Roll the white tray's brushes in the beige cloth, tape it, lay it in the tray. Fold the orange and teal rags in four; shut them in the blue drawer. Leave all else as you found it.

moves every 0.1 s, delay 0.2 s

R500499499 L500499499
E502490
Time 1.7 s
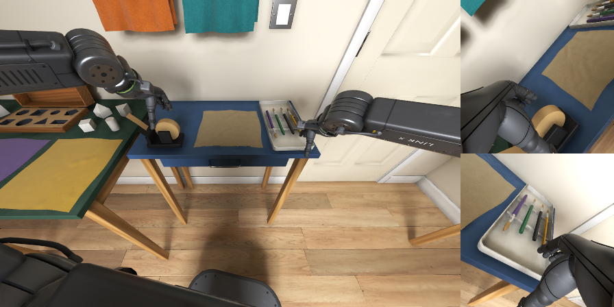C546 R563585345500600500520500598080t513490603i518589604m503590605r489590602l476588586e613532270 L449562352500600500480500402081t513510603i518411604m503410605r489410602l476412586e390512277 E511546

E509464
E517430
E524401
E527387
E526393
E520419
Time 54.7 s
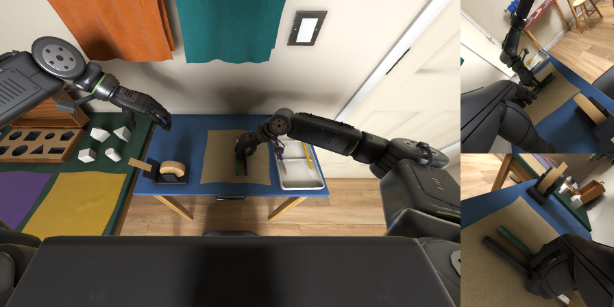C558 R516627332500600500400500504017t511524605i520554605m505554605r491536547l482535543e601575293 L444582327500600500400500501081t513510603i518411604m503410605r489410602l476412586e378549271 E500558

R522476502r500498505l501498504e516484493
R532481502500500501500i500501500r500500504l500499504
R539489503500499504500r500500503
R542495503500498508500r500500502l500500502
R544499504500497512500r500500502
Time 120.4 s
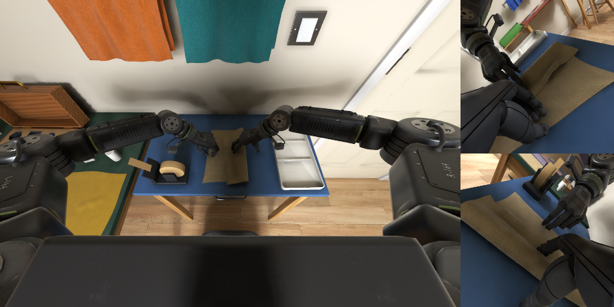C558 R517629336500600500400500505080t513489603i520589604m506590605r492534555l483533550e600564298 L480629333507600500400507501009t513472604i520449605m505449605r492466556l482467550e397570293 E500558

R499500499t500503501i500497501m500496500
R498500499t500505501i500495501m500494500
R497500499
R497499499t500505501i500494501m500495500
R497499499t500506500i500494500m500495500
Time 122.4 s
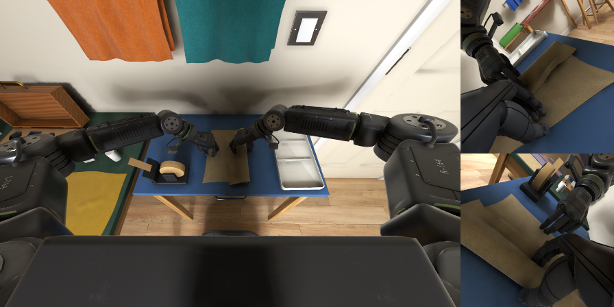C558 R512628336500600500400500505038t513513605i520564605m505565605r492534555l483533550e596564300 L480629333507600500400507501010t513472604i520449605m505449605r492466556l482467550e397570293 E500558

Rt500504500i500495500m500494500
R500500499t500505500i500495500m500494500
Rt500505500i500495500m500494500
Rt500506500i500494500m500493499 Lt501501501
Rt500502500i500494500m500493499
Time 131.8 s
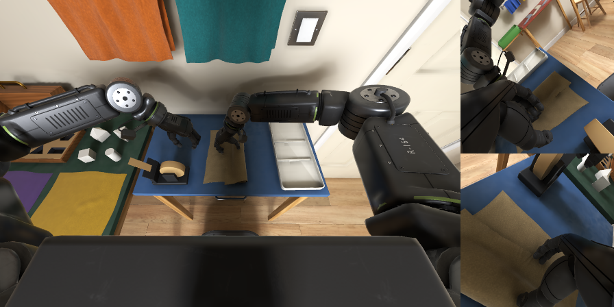C558 R500625336532595499405532505055t513505605i520573605m506573605r492534556l482533550e575556312 L466598323500600500400500501030t512482605i520439605m505439605r492467555l482467550e384554281 E500558

hold
hold
hold
hold
R503494499501500504500
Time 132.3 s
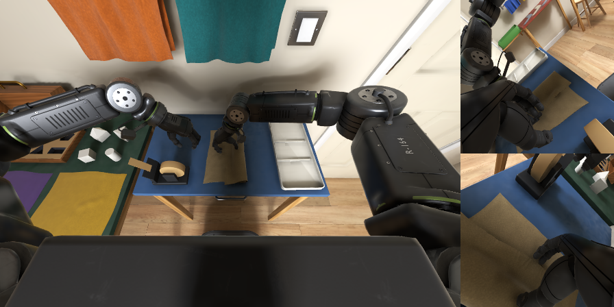C558 R499625336532595499405532505055t513505605i520573605m506573605r492534556l482533550e574556312 L466598323500600500400500501030t512482605i520439605m505439605r492467555l482467550e384554281 E500558

R505489498501500507500e515495496
R509483497500500511500
R513480496500500514500
R518479496500500517500
R523479496500500519500
R526480496500500520500
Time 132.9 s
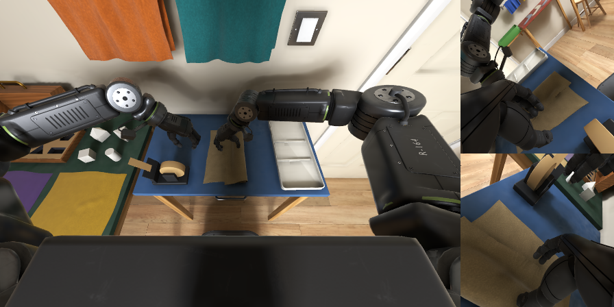C558 R501619336518598500402518505054t513505605i520573605m506573605r492534556l482533550e585555308 L466598323500600500400500501030t512482605i520439605m505439605r492467555l482467550e384554281 E500558

R529483496500500519500
R528486497500500517500
R525490497500500514500
R518493497499500510500
R512496498499500507500
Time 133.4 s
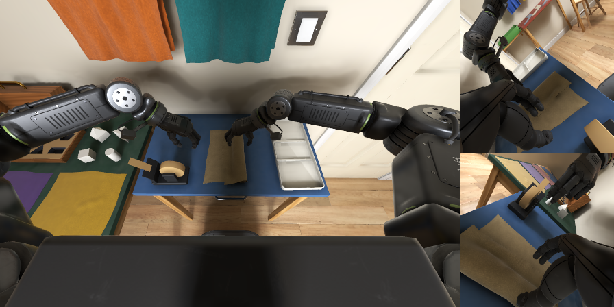C558 R511612335491600501401491505054t513505605i520573605m506572605r492534556l482533550e602560296 L466598323500600500400500501030t512482605i520439605m505439605r492467555l482467550e383554282 E500558

R506497499
hold
R501499499
hold
hold
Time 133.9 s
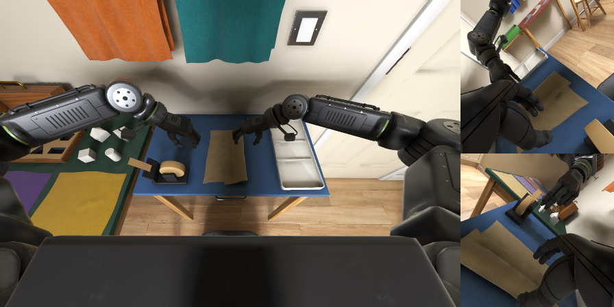C558 R515610334482598500402483505054t513505605i520573605m506572605r492534556l482533550e606561293 L466598323500600500400500501030t512482605i520439605m505439605r492467555l482467550e383554282 E500558

Rt504502500i500503500m500501500
Rt526517499i501513498m500510501r500499504l500500501
Rt543537488i502529491m499524501r499506527l500499511
Rt542555473i502538482m499541492r495539545l494518534
Rt517562462i501530483m498541484r494578529l485553532
Rt491551466m499530481r495578503l481569510
Rt484530480i500507493m499515487l487550493
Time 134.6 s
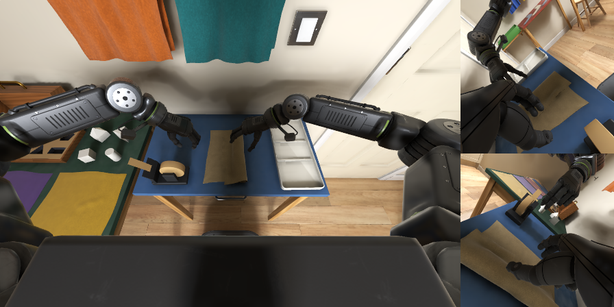C558 R515610334483598500402483505046t560547589i522606594m505605603r490551595l481538574e606561293 L466598323500600500400500501030t512482605i520439605m505439605r492467555l482467550e383554282 E500558

Rt491511492i500505494m500507493l497521488
Rt496504498r500508492l502506495
Ri500503497m500502498r500506494l501505495
Rl500504496
hold
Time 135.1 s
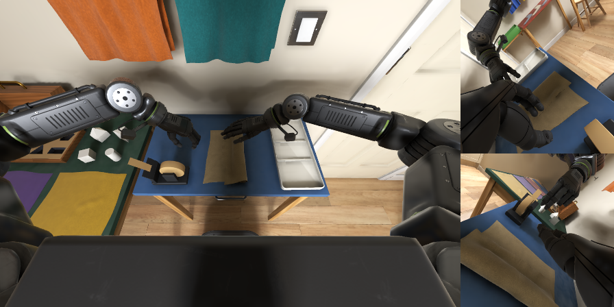C558 R515610334483598500402483505024t549587562i522619582m504628586r486619585l466600575e606561293 L466598323500600500400500501030t512482605i520439605m505439605r492467555l482467550e383554282 E500558

Rl500502497
hold
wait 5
R501503499501500501500
R502507500501500503500
R502512500500499505500
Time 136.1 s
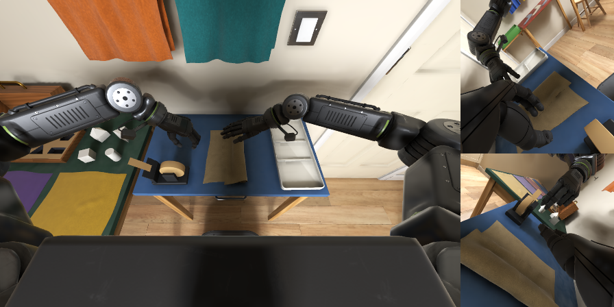C558 R515610334483598500402483505025t547587562i522621581m504629585r486622581l467602573e606561293 L466598323500600500400500501030t512482605i520439605m505439605r492467555l482467550e383554282 E500558

R503515501500499507500
R503518501500499508500
R503520501501499508500
R503522500501500508500
R503522500500500507500e499516494
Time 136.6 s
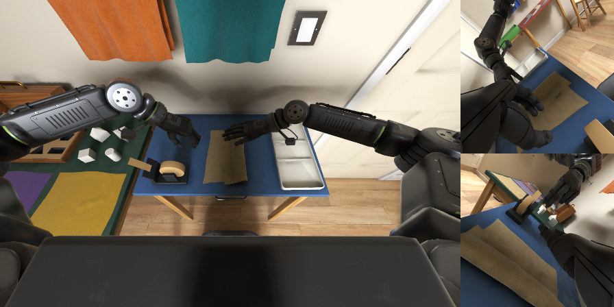C558 R516616335474597500403474504025t547587562i522621581m504629585r486622581l467602573e606568290 L466598323500600500400500501030t512482605i520439605m505439605r492467555l482467550e383554282 E500558

R503522500500500506500
R502521500500500505500
R502521499500500505500 L500499499
R502521499500500504500
R502522499500500503500
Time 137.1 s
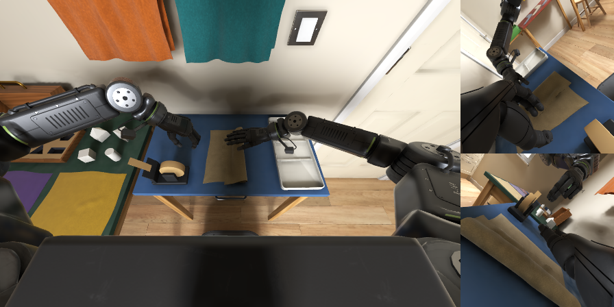C558 R517626335465594500406465503025t547587562i522621581m504629585r486622581l467602573e606575287 L466598323500600500400500501030t512482605i520439605m505439605r492467555l482467550e383554282 E500558

R501521499501500502500
R501519499
R500515499
R500511499500500500500
R500508499
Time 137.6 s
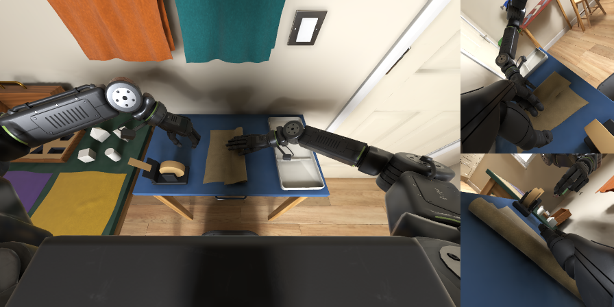C558 R517635335461592501408461503025t547587562i522621581m504629585r486622581l467602573e604581285 L466598323500600500400500501030t512482605i520439605m505439605r492467555l482467550e383554282 E500558

hold
hold
hold
R500500499
hold
R500501499
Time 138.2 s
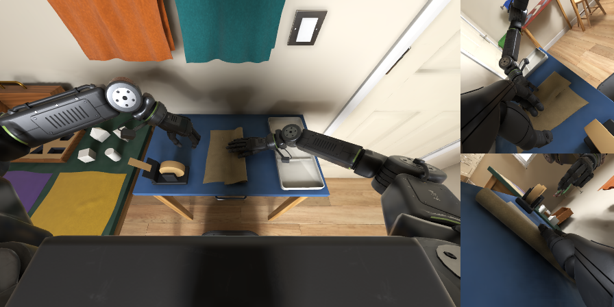C558 R517638335461592501408461503025t547587562i522621581m504629585r486622581l467602573e603582285 L466598323500600500400500501030t512482605i520439605m505439605r492467555l482467550e383554282 E500558

R501502499
R501502499
R500502499
hold
R500501499
hold
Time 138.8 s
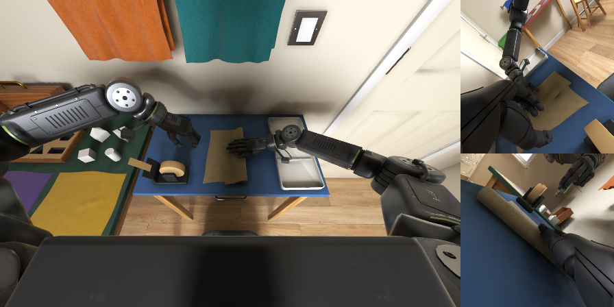C558 R517638335461592501408461503024t547587562i522621581m504629585r486622581l467602573e603583285 L466598323500600500400500501030t512482605i520439605m505439605r492467555l482467550e383554282 E500558

hold
R501501499
R502501499
R504500500
R505500500
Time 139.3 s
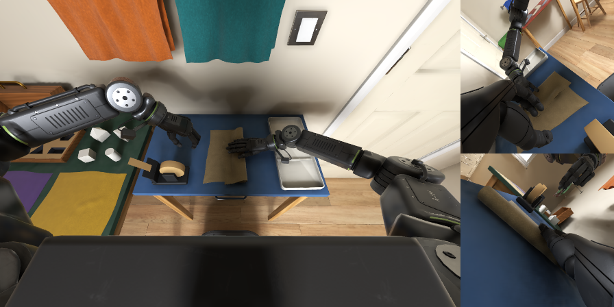C558 R517639335461592501408461503024t547588561i522621581m504629585r486622581l467602573e603583285 L466598323500600500400500501030t512482605i520439605m505439605r492467555l482467550e383554282 E500558

R506500499
R506500499l499502497
R507500499
R507499499
R507499499
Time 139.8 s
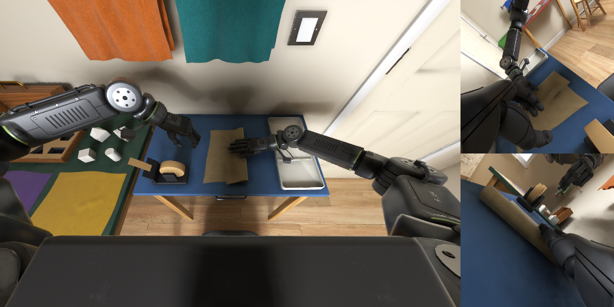C558 R519638335461592500408461503024t547588561i522621581m504629585r486622581l467603572e604583284 L466598323500600500400500501030t512482605i520439605m505439605r492467555l482467550e383554282 E500558

R507499499
R506500499
R506500499
R506500499
R507499499e502496500
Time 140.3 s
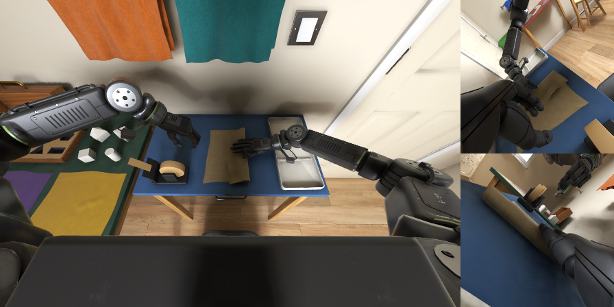C558 R522638335461592501408461503024t547588562i522621581m504629585r486622581l466603572e605583283 L466598323500600500400500501030t512482605i520439605m505439605r492467555l482467550e383554282 E500558

R507499499
R507499500
R505500499
R504499499
R503499499
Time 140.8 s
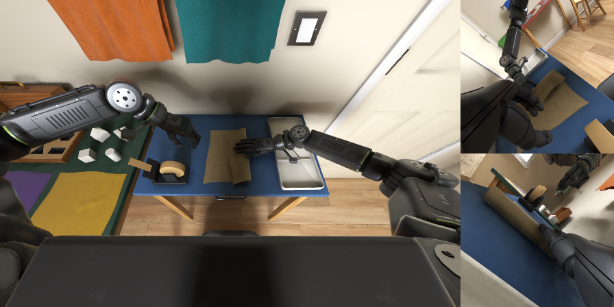C558 R525638335461592501408461503024t547587562i522621581m504629585r486622581l466603572e606582282 L466598323500600500400500501030t512482605i520439605m505439605r492467555l482467550e383554282 E500558

R503499499
hold
hold
hold
hold
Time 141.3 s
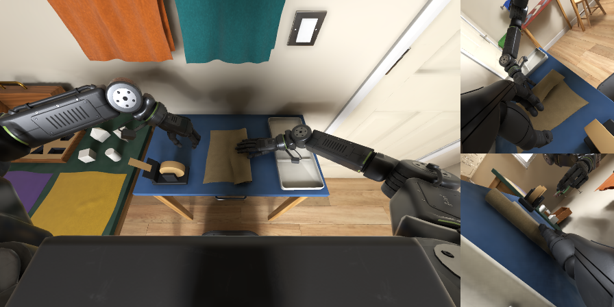C558 R526638335461592501408461503025t547587562i522621581m504629585r486622581l466603572e607581282 L466598323500600500400500501030t512482605i520439605m505439605r492467555l482467550e383554282 E500558

hold
hold
hold
hold
hold
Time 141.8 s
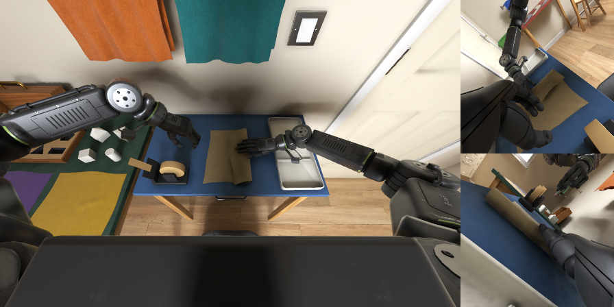C558 R526638335461592501408461503025t547587562i522621581m504629585r486622581l466603572e607581282 L466598323500600500400500501030t512482605i520439605m505439605r492467555l482467550e383554282 E500558

hold
R502499499
R503499499
R505499499
R505500499
R506500499
R506500499
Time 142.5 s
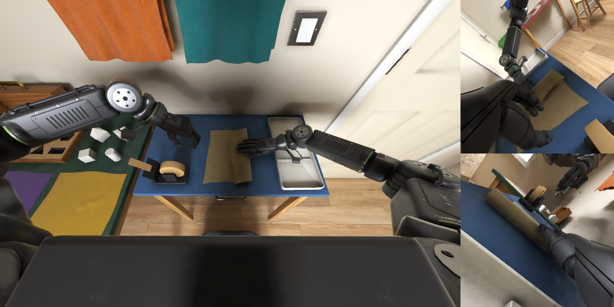C558 R527638335461592501408461503025t547587562i522621581m504629585r486622581l466603572e607581281 L466598323500600500400500501030t512482605i520439605m505439605r492467555l482467550e383554282 E500558

R506499499
R505499500
R504499500
R503500499
hold
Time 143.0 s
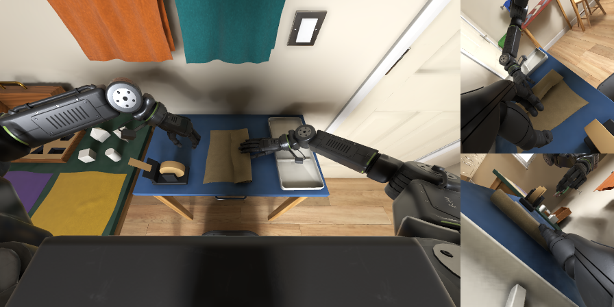C558 R530638335461592501408461503025t547587562i522621581m504629585r486622581l466603572e608581280 L466598323500600500400500501030t512482605i520439605m505439605r492467555l482467550e383554282 E500558

hold
hold
R500498499
R500496499
R500494499
R500493499
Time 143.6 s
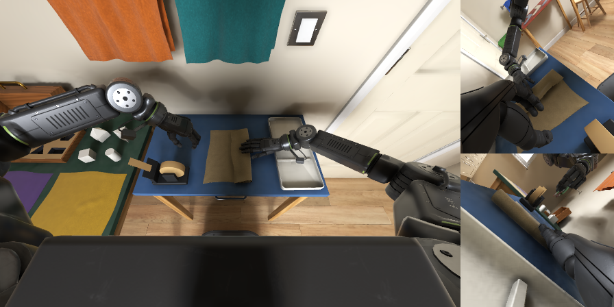C558 R530638335461592501408461503025t547587562i522621581m504629585r486622581l466603572e608581280 L466598323500600500400500501030t512482605i520439605m505439605r492467555l482467550e383554282 E500558

R500492499
R500491500
R500490500
R500490499
R499491499
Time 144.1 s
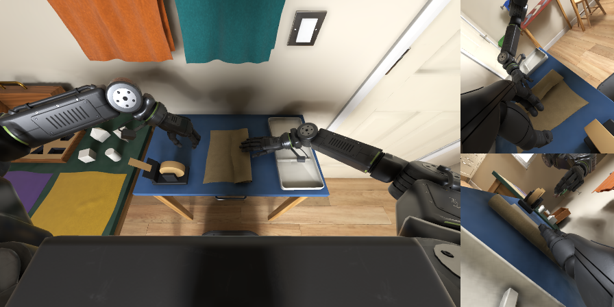C558 R530635335461592501408461503025t547587562i522621581m504629585r486622581l466603572e609579280 L466598323500600500400500501030t512482605i520439605m505439605r492467555l482467550e383554282 E500558

R499493499
R500495499
R500496499
hold
hold
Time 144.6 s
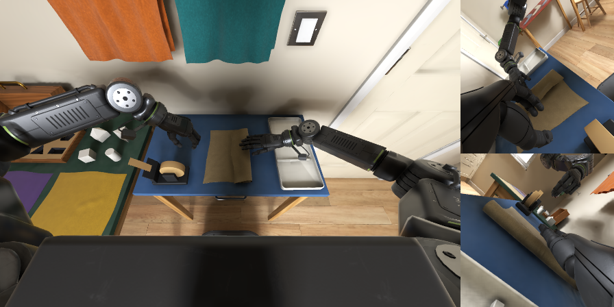C558 R530632335461592501408461503025t547587562i522621581m504629585r486622581l466603572e610578280 L466598323500600500400500501030t512482605i520439605m505439605r492467555l482467550e383554282 E500558

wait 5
R499499499
hold
hold
hold
R498494500500500499500
R496487501500501497500
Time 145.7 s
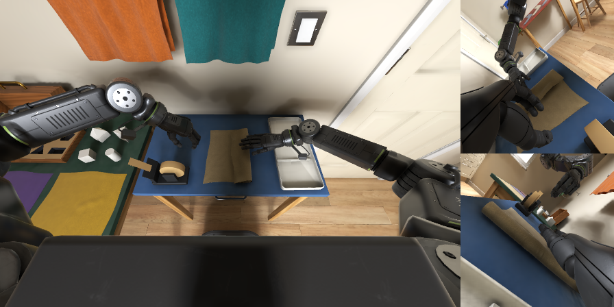C558 R530632335461592501408461503025t547587562i522621581m504629585r486622581l466603572e610578280 L466598323500600500400500501030t512482605i520439605m505439605r492467555l482467550e383554282 E500558

R492478503500501494500e500483512
R488473505500501492500e499477516
R483468507500501490500e494476521
R479467509500501489500e489475525
R475469511500501488500e483477528
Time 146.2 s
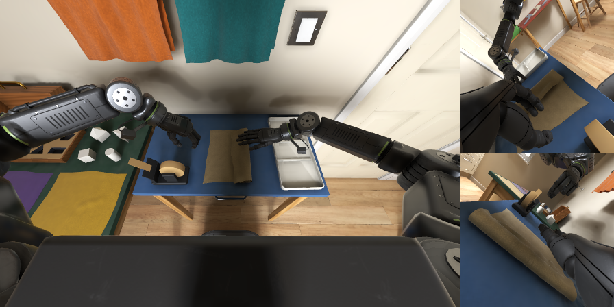C558 R526623337469595501405469504025t547587562i522621581m504629585r486622581l466603572e610571285 L466598323500600500400500501030t512482605i520439605m505439605r492467555l482467550e383554282 E500558

R472472512500500488500
R473477511500500489500
R476482510500500491500
R482488507500500494500
R487492505500500496500
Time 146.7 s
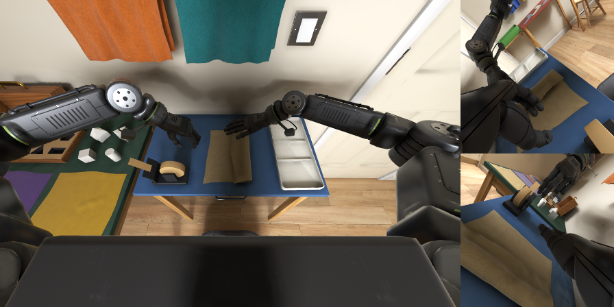C558 R515612342487599500401487505025t547587562i522621581m504629585r486622581l466603572e602562296 L466598323500600500400500501030t512482605i520439605m505439605r492467555l482467550e384554281 E500558

hold
hold
R500499499
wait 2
Rt503498501i500499502m500500501
Rt515483511i500492509m500495506r500492507l500501499
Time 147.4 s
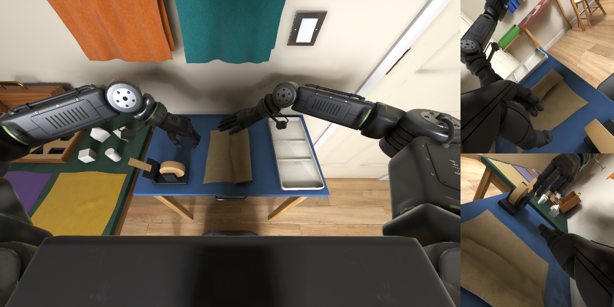C558 R513610344490599500401490505025t547587562i522621581m504629585r486622581l466603572e598561299 L466598323500600500400500501030t512482605i520439605m505439605r492467555l482467550e383554281 E500558

Rt516458527i499481517m501483514r501460520l502484512
Rt497434538i498473519m501469517r504424505l509449512
Rt460421533i498480513m501468514r506424472l515433488
Rt451439518i499485508r505451458l512449468
Rt465463503m500489502l510479467
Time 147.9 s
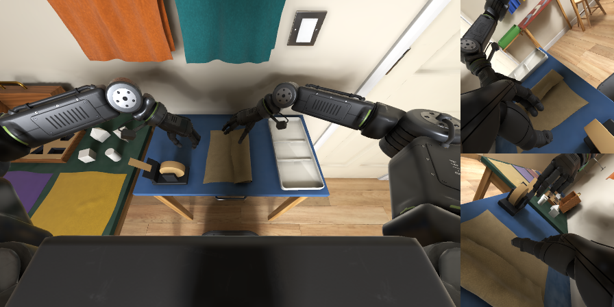C558 R513610344490599500401490505069t541514605i520595602m505596604r490540578l474541577e598561299 L466598323500600500400500501030t512482605i520439605m505439605r492467555l482467550e383554281 E500558

Rt486484497i500496502l505498483
Rt493494498r500500495l502500495
R498499500t495507501i500496501m500494500r500501496l500500497 L501500499t500505500i500496500m500496500
R494500501500500499500t496511501i500489501m500489500 L503502498500501500500t500510500i500490500m500490500
R488501502500500497500t499514501i500487501m500488500l500500499 L505504497t500512500i500489500m500489500
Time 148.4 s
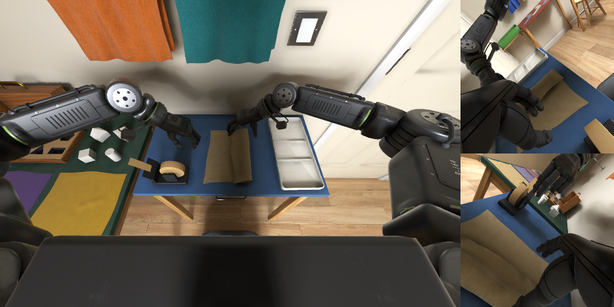C558 R512610344490599500401490505080t514491604i520588605m505588605r492534557l482533551e598561299 L466598323500600500400500501031t512482605i520438605m505439606r492467555l482467550e383554281 E500558

R483502504500500496500i500489500m500489500 L507506496500502500500
R478502505500500495500t500510500i500497500m500495500r500500499l501500499 L510508496
R475503506501500495500t500500499m500499500r500499500l501500500 L512511496500502501500
R474504506501500495500t500506500i500498500m500497500e472496516 L514513495
R473505506501500496500t501520497i499489499m500489498r500500498l500500499e471497515 L515515495
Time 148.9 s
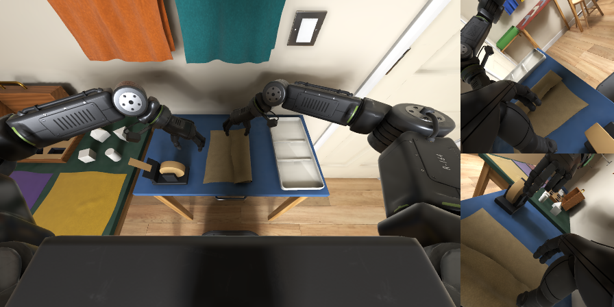C558 R504612346496600500400496505056t513507605i520575606m505575605r492534555l483533550e591560305 L470602321499600500400499504054t512494605i520428605m505428605r492467555l482467550e385556284 E500558

R475506506500500497500t499500500i500501500m500499500r500501500l499500500e472498513 L518516494501501500500
R477506505500500498500t500493500i500502500m500502500r500500501 L519517494
R480507504l500500501 L520518494
R483507504t500494500 L520519494
R485508503 L520519495
